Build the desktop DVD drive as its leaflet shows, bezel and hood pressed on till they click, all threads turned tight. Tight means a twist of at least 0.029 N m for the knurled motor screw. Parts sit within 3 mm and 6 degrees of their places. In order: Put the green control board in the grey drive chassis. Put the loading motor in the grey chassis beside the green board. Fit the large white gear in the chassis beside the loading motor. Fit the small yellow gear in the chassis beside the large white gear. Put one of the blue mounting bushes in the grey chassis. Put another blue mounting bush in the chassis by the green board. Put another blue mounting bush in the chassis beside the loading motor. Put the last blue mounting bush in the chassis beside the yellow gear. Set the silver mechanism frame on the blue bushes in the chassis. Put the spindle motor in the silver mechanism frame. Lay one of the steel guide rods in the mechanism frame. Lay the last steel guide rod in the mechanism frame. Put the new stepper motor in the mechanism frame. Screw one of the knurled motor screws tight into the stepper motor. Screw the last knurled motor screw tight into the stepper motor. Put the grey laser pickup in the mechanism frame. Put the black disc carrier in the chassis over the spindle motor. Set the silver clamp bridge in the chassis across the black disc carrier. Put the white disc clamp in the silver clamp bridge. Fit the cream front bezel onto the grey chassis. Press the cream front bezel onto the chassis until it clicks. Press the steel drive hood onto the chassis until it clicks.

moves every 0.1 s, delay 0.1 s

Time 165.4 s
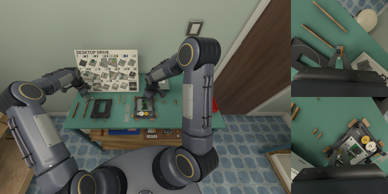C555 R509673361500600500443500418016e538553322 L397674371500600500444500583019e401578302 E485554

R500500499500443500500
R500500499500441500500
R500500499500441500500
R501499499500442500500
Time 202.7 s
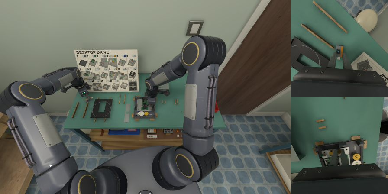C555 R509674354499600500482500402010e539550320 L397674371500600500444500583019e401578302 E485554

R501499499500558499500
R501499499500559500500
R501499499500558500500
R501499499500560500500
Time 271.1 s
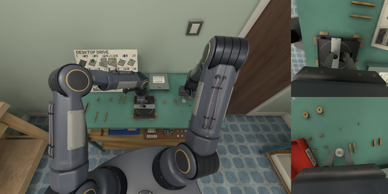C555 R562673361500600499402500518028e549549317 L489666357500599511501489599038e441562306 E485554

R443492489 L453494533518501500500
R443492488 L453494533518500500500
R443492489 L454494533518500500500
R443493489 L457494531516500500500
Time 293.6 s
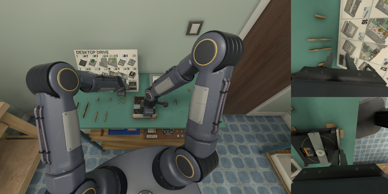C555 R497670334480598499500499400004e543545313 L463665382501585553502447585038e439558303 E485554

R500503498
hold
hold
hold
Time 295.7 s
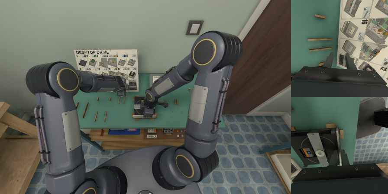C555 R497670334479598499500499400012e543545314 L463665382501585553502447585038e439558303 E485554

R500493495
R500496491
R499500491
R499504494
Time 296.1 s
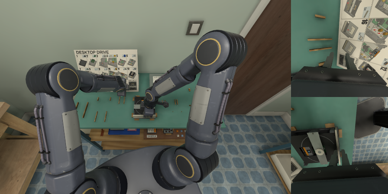C555 R497668332479598499500499400012e544544311 L463665382501585553502447585038e439558303 E485554

R500506497
R500505499
R500506499
R500508499
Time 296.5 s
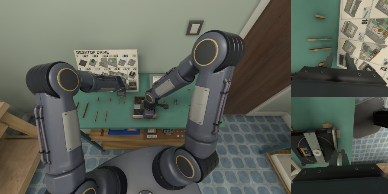C555 R497670331479598500500500400012e543544312 L463665383501585553502447585038e439558303 E485554

R500509499
hold
hold
R500503499 L500499499500500500482
R501497499500500500500
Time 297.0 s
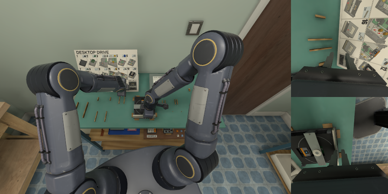C555 R497670331479598500500500400011e542544313 L463665383501585553502447585038e439558304 E485554

R502491501
R504486504
R510487515500500499500
R517492527500500498500
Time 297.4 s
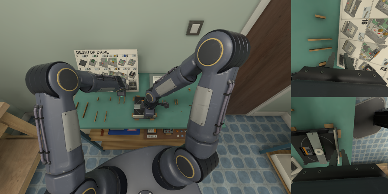C555 R499666332479598500500500400012e546542309 L463665382501585553502447585020e439558303 E485554

R524496538500500497500
R529498544500501496500 L501500500
R531500547500501496500 L506499502
R532500549500500496500 L514499504
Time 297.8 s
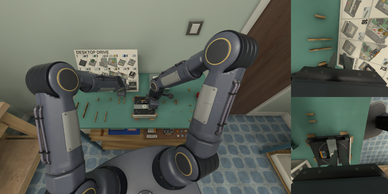C555 R507665346483599500500500400012e551545312 L463665382501585553502447585020e439558303 E485554

R532500549500500496500 L524498507
R532499549501501496500 L533498509
R532500550501501496500 L543497512
R531500548500501496500 L548496515
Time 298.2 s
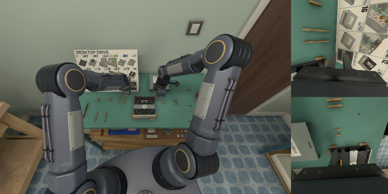C555 R523665369489599500499500400012e556553321 L474665386501585553502447585020e446562306 E485554

R531499548500500496500 L552496517
R531499549501500496500 L554496517
R531499549501500496500 L554496516
R530499547501501496500 L551496518
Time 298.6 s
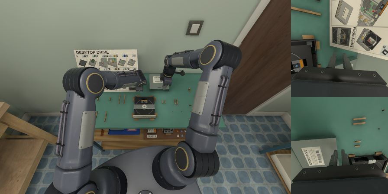C555 R534665387494600499499499400012e557560327 L493663392501585553502447585020e454568309 E485554

R527499542501501496500 L539496526
R523500536501501496500 L525496533
R514504524 L500497533
R508508514 L482499528
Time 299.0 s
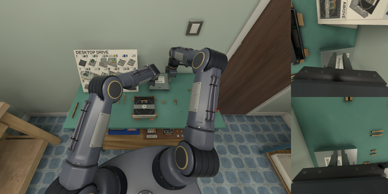C555 R546665405499600499498499400012e556572335 L510662402501585552502447585020e465582314 E485554

R503507505 L479503520
R500503501 L488508510
L495507503
L498503500
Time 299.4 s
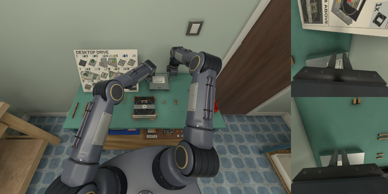C555 R548668409500600500498500400012e556576337 L504665412501585553502447585020e463591317 E485554

L499500499
hold
hold
hold
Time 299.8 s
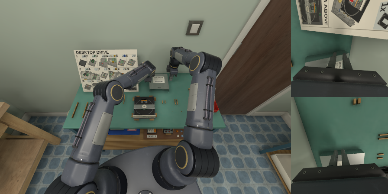C555 R548668409500600500498500400012e556576337 L504665412501585553502447585020e463591317 E485554

R499499498
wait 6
R498503499500500499538 L499503498
R497508499 L499508498
R497513498 L499514498
R499515498500499500500 L499516498
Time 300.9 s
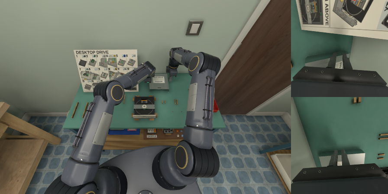C555 R547670409500600500498500400020e555578338 L504667412501585553502447585020e464592318 E485554

R500515498 L499516498
R500512499500500500500 L499512499
R499507499 L499507499
hold
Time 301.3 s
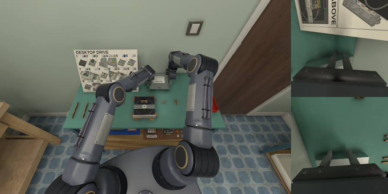C555 R547676409500600500498500400050e555581340 L504674412501585553502447585020e464596318 E485554

hold
hold
R498499499 L501499498
R496499499 L503499498
R494499499 L505499498
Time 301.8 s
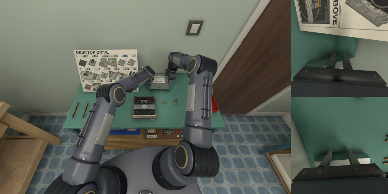C555 R547677409500600500498500400050e555581340 L504674412501585553502447585020e465596318 E485554

R495498498 L505499499
R493499498 L506499498
R491498498 L507498498
R491492498 L507493498
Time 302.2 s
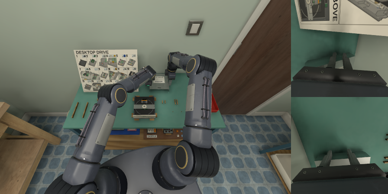C555 R547677409501600500498500400050e555581340 L505674412500585553502447585020e466597318 E485554

R490486497 L507486497
R488480494 L505480494
R486479490 L503477490
R484480485 L501479485
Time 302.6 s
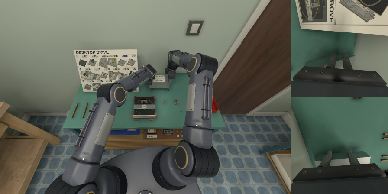C555 R546672408502600500498500400050e554576337 L504669411500585553503447585020e464591317 E485554

R481483480 L498481479
R477486471 L494485471e486466490
R472488464 L489488463e484462487
R468491455 L485491455
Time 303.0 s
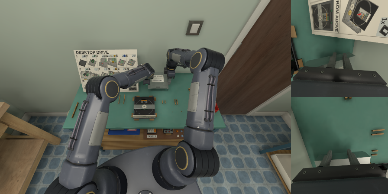C555 R542666401502600500498500400050e554569333 L501664404500585553503447585020e460580314 E485554

R466493452 L483492451
R465495448500499502500 L482494447
R465495449 L482494448500499498500
R466495450 L482495449
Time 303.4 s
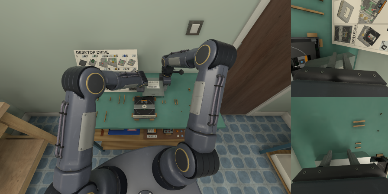C555 R531664380501600500499500400050e552554323 L489662383500585553503447585020e454558302 E485554

R467494451 L483495452
R470495456 L486495456
R474496463 L490496464
R479500474 L495500475
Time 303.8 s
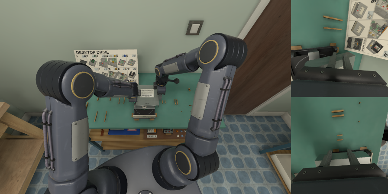C555 R521663362501600500499500400050e549547316 L480660365500585553502447585020e455548291 E485554

R484502483 L500503484
R489503491 L505503491
R491501496 L507501496
hold
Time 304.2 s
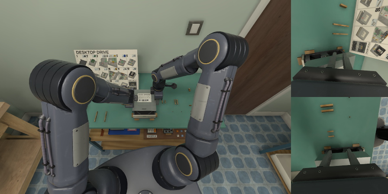C555 R518664357501600500499500400050e548547315 L477662359500585553502447585020e458547289 E485554

hold
hold
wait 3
R493501498 L509500499501499499500
R493504498501500502500 L509502498
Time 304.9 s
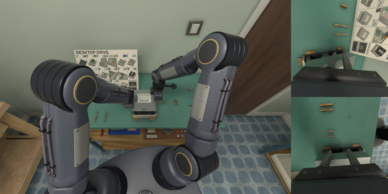C555 R518665357501600500499500400050e548547315 L476662359499585553502447585020e459547289 E485554

R493506498 L509504498501500499500
R492506499 L509506499
R493508499 L509508499e512507504
R493511498 L509510499
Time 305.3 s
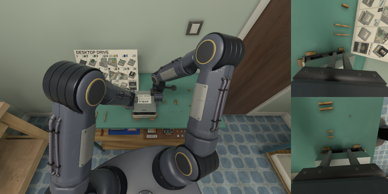C555 R518668357500600500499500400050e547548317 L476665359498584553503447584020e464549289 E485554

R493513498 L509512499e507509508
R492513498 L509514499e498510512
R492511499 L508512499e494509512
R492508499 L508509499
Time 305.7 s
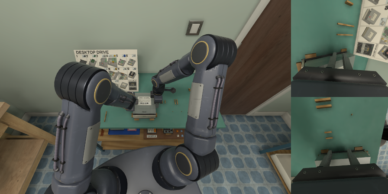C555 R518674357500600500499500400050e545551321 L477671359498584554503446584020e464552293 E485554

R492506498 L509506498
R492505498 L508505498
R492504498 L508504498
R492505498 L508505499
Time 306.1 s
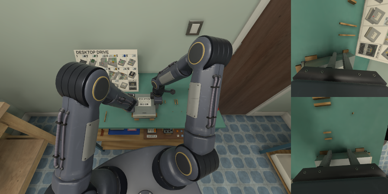C555 R518676357500600500499500400050e544552322 L477673359498584554503446584020e462554296 E485554

hold
hold
hold
R498502498 L504503498500500498531
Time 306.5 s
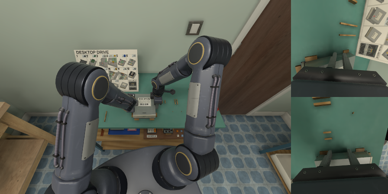C555 R518676357500600500499500400050e544553323 L477673359499584554502446584019e462554297 E485554

R503500498500500500500 L500502498
R509493498 L495499498499499498500
R514483498e509489489 L490492498
R519473498 L486483498
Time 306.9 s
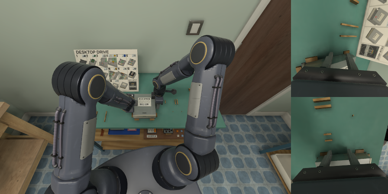C555 R521674356500600500499500400050e547550320 L475673359500585553501447585050e459553296 E485554

R523467499 L483478498e499485484
R524468499 L481475499e508484478
R521472499 L480474499e505484479
R517476499 L480474500e478485485
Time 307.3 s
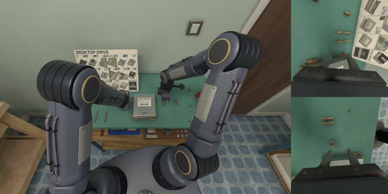C555 R529663356500600500499500400050e553545312 L469665359500585553501447585050e459548290 E485554

R514479500 L480474499e453486490
R510484499 L480477498
R506490499 L484480498
L491487498
